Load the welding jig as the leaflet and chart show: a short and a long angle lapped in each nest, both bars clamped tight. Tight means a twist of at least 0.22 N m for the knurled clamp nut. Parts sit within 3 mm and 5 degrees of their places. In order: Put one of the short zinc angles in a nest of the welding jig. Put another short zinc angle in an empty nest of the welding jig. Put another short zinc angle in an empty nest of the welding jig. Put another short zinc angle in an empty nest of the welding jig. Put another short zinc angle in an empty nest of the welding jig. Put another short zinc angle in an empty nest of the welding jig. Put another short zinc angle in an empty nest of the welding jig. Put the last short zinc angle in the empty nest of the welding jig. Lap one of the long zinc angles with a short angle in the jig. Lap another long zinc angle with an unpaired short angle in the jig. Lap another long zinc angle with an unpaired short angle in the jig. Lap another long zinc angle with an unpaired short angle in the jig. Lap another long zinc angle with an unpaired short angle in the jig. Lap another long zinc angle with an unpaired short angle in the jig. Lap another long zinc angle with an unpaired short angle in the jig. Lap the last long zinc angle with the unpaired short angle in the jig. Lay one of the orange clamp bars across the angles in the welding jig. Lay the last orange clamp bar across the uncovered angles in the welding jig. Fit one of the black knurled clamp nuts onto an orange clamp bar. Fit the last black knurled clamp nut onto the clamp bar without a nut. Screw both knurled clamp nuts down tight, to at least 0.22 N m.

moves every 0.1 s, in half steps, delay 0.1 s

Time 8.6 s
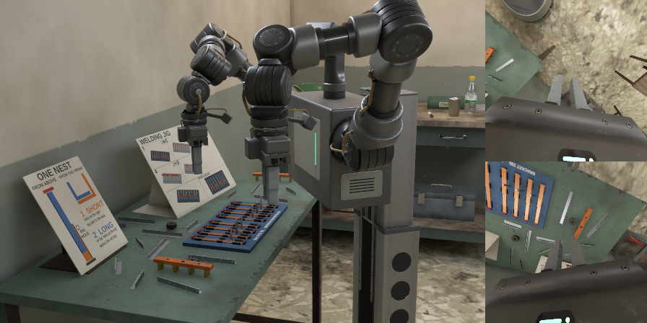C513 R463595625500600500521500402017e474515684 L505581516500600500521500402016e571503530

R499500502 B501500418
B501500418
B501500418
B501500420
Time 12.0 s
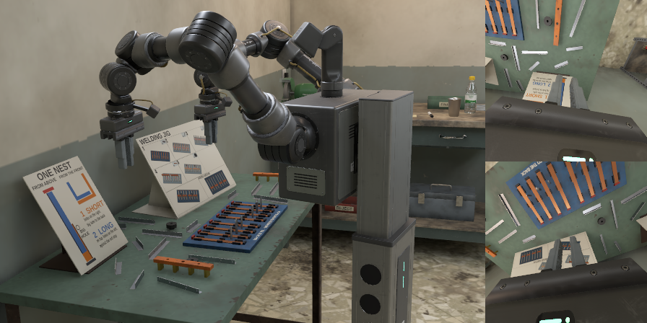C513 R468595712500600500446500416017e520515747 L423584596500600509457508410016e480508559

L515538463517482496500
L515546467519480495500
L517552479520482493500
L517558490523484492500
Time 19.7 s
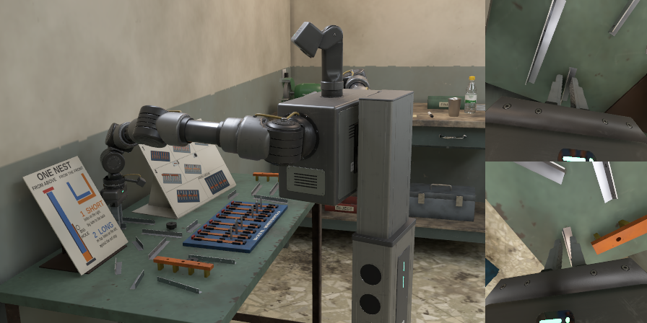C513 R551657802500600500415500553017e604562817 L391657692500600499492499400016e433568650

R500500500500500500484 L500500500500500500484
hold
hold
hold
hold
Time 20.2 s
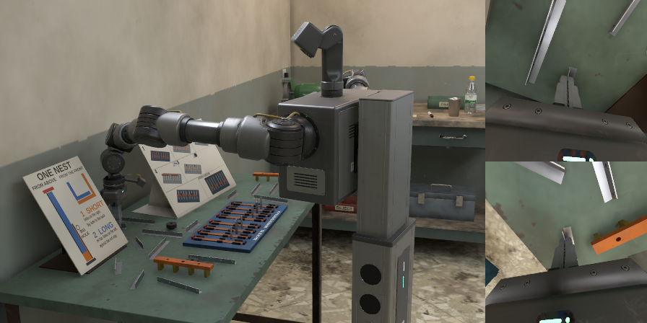C513 R551657802500600500415500553000e604562817 L391657692500600499492499400000e433568650

hold
R501492498 L500490500
R501476498 L500476500502502501500
R495464491500494500500 L506464500502514501500
R485462477501482498500 L518460499500534500500
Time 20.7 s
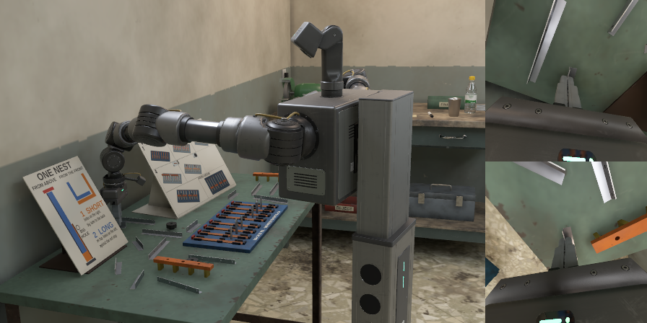C513 R551655802500600500415500553000e604562817 L391655692500600500492500400000e432567649

R466472450501464498500 L530468499500560500500
R446486425500446500500 L539484500500584500500
R443496417498442499500 L545498501501602498500
R452500431498452499500e408478493 L550502498499608497500
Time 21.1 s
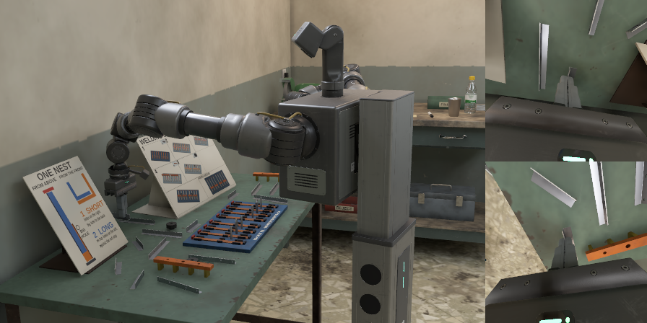C513 R545649793500600500405500532000e594557817 L397649692499600500454500411000e432559645

R470500456500468500500 L553498502500610500500
R487500480499484502500 L555496503500610500500e498486484
L553498502500608500500e498490484
L553500502500608500500
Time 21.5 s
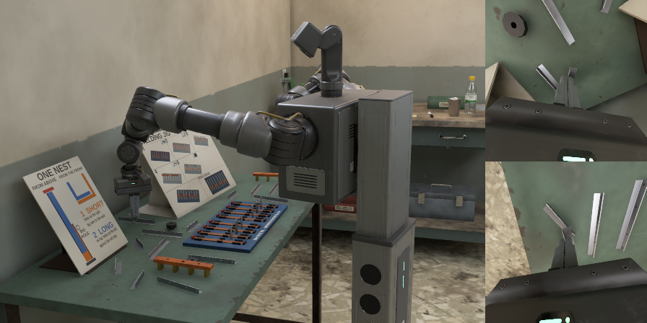C513 R537649783500600500400500507000e580554816 L407649692500600500405500468000e431554641

L547500501500600500500e502484494
L539500500498584499500e500496496
L526500500501558498500
L515500500501532498500
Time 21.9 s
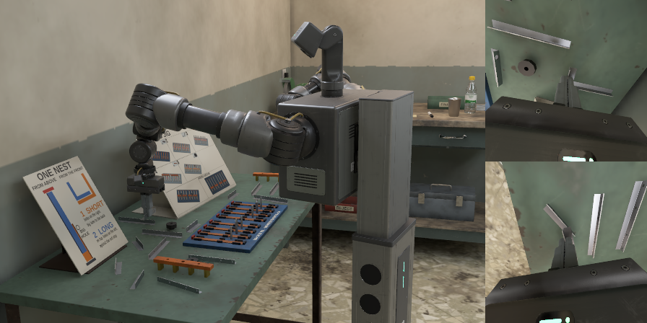C513 R537649783500600500400500507000e581554816 L416649693500600500407500537000e432552639

hold
hold
hold
B496500505
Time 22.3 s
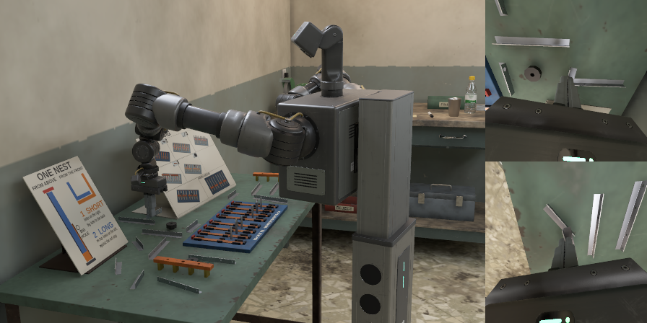C513 R537649783500600500400500507000e581554816 L418649693500600500413500550000e431552639

B485500519
B472499537
R503494493 L506494491 B463498549
L504494489 B462498550
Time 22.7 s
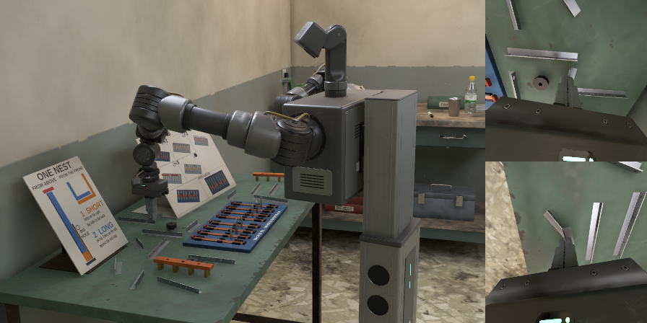C513 R535650778500600499400500502000e577554813 L422650682501600500410501545000e438552628

B467499542
B481500524
R496506509 L496504511
R496506509 L496504511
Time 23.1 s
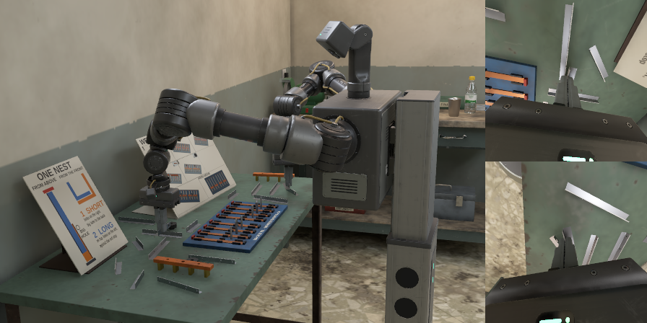C513 R534648765499600500401499489000e570554807 L433648655500600501406500533000e455552605

hold
hold
hold
hold
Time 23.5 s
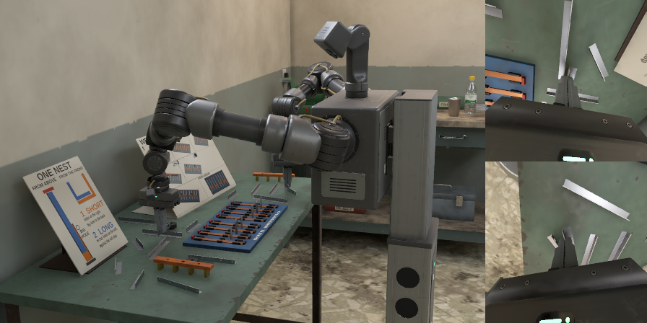C513 R533649766500600500401500489000e570554807 L432649657500600500406500533000e455552605

hold
hold
hold
hold
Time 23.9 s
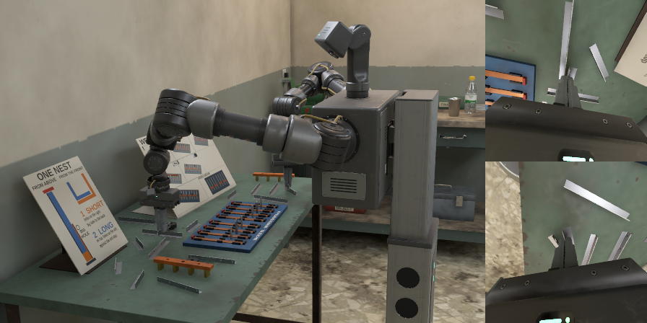C513 R533649766500600500401500489000e570554807 L432649657500600500406500533000e455552605

R497484490500494500500 L504484500500508500500
R490468477500484500500 L510468502499520502500
R473450444502464501500 L522452504499548502500
R459446413502444501500 L535450505500574500500
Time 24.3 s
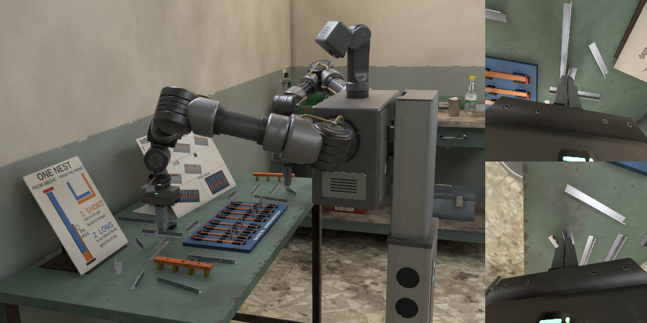C513 R533646764500600499401500484000e569552806 L433646657500600500408500539000e455549605

R448462387501428498500e379450426 L542466508501594498500
R443484374501418498500e367464412 L548486509501606498500
R439498372500416500500e370482401 L549500511500610500500e505486504
R442500376498418499500e384492398 L549500511500610500500
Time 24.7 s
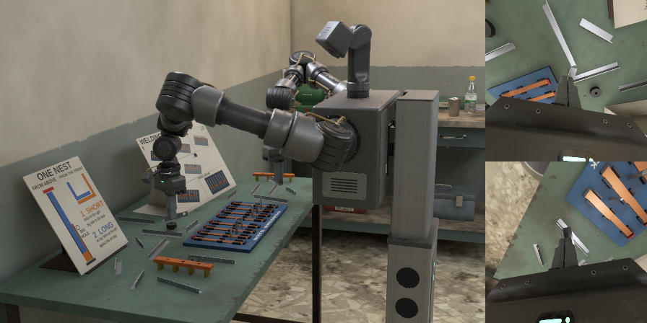C513 R523639743500600501419500441000e546542792 L441639658500600500448500585000e458541605

R448500387498426499500e405496404 L551498512500610500500
R458500406498440499500e429498418 L552498510500610500500
R474500440499462502500 L552500510500610500500
R488500471499482502500 L551500512500610500500
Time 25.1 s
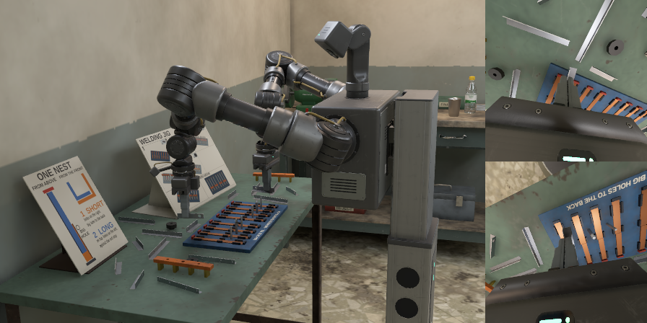C513 R512639720501600500459501409000e526541772 L452639660500600500523500597000e459538607

R496510494 L552498514500610500500
R500520500 L553498513500610500500
R502536501 L551500512500610500500e504496517
R500544500 L550500509500610500500e502500516
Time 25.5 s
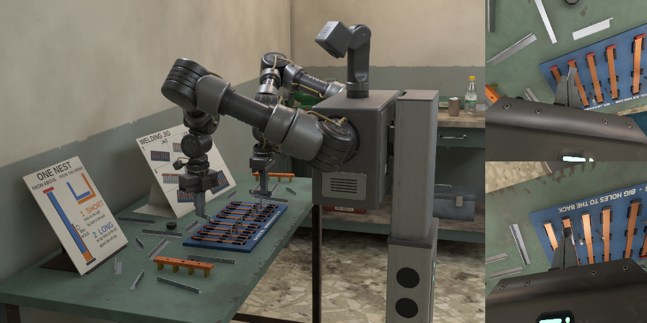C513 R510641717500600500467500406000e523542769 L462639663500600500585500553000e462534611

R498536499 L550500509499610497500e506496522
R500520500 L549500511498608499500e512488529
R502508501 L551498512500610500500e516484530
L552498510500610500500e515484527
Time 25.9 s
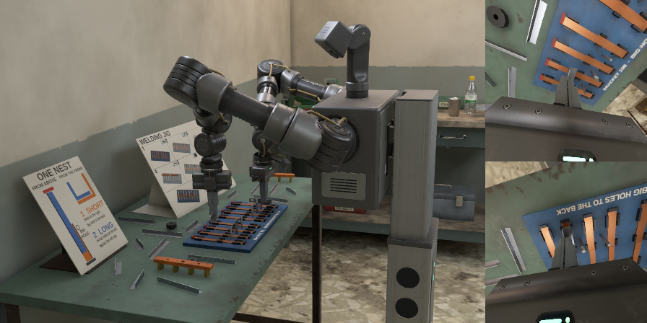C513 R510648716500600500467500406000e520548768 L472639665500600500598500478000e463533616

L550500509501610498500e514488529
L549500511501612498500
L549500511500610500500
L551500512500608500500
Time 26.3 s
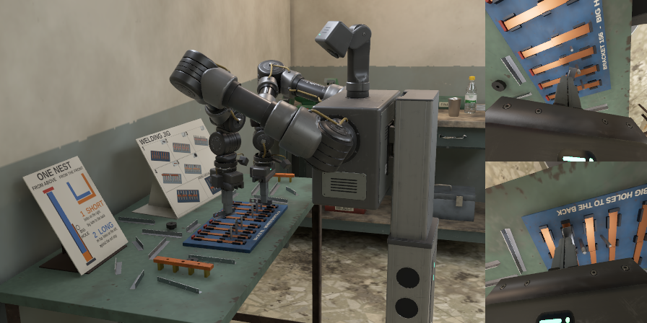C513 R510648716500600500467500406000e520549768 L483639667500600500553500415000e466530622

L549500511500604500500e519490533
L542500508500592500500e520488532
L531500504498566499500
L518500503501538498500
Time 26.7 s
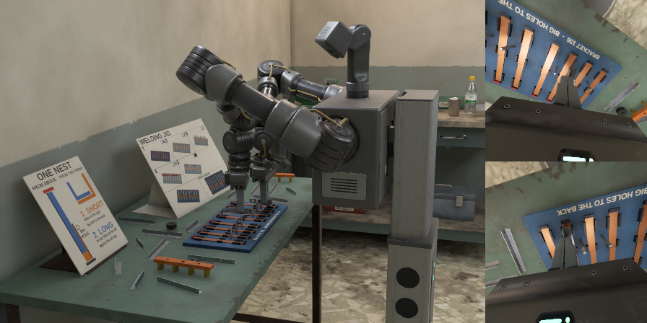C513 R511648717500600500467500406000e520549768 L492639669500600500485500401000e470528629

L506508500501516498500
L502520501
L500536500
L500546500
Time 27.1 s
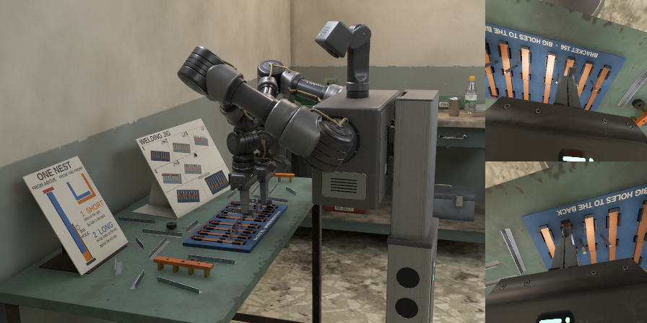C513 R510648716500600500467500406000e520549768 L495641670500600500467500406000e470529631

L500536500
L500520500
R500500500500498500500 L500508500
L500502500499500502500
